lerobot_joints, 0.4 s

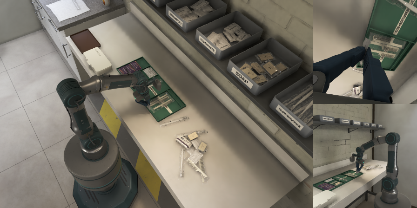R joints 0 -6 122 -1 54 89, 422 -5 78, 17 -1 -99, 99 1 17, 1. Torso joints 18. Base. Camera -61 -843 1422, 32 49 -81, 84 -55 0
{"j1.pos": 0.4, "j2.pos": -6.3, "j3.pos": 122.3, "j4.pos": -0.6, "j5.pos": 54.2, "j6.pos": 89.3, "grip.pos": 2, "t1.pos": 18.0, "forward.pos": 0.0, "left.pos": 0.0, "turn_left.pos": 0.0}

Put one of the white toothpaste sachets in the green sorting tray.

{"j1.pos": -13.5, "j2.pos": 8.1, "j3.pos": 105.9, "j4.pos": 0.8, "j5.pos": 67.7, "j6.pos": 102.7, "grip.pos": 2, "t1.pos": 18.0, "forward.pos": 0.0, "left.pos": 0.0, "turn_left.pos": 0.0}
